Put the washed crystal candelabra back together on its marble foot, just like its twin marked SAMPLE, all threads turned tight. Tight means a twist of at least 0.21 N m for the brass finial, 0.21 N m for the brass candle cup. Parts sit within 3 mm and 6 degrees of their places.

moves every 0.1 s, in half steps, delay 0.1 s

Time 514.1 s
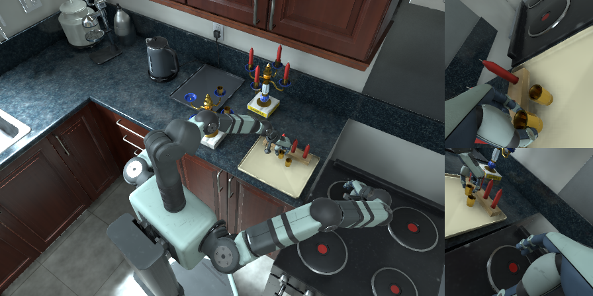C551 R617764402475597507529500596074t512496604i520583605m505583605r492534555e567693347 L567787472500600500401500489013t513480604i512444605m505463557r492466550e482708447

L460424514500496500500
L441428534500494500500
L428434547500494500500i502512497m500499498r500499498
L423438553500492500500
L423438553500492500500
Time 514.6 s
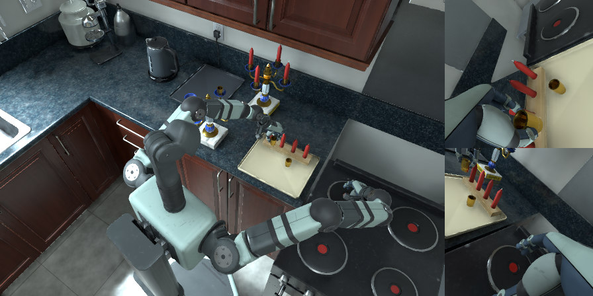C551 R617764402475597507529500596074t512496604i520583605m505583605r492534555e567693347 L554769479500600501401500485014t513480604i513444605m505463553r492465548e472691448

L423436553499494502500e439464520
L424438551499494502500
L424438551500492500500
L426438553500492500500
L424436552500494500500
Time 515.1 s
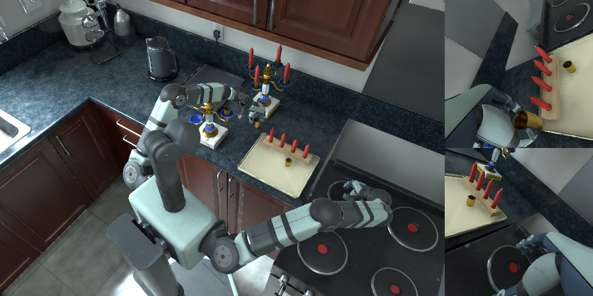C551 R617764402475597507529500596074t512496604i520583605m505583605r492534555e567693347 L535753493500600500402500478014t513480604i513444605m505462553r492464547e456680451

L423436553500494500500
L423438553500492500500
L423438553500492500500
L424438551499492502500
L424438551499492502500
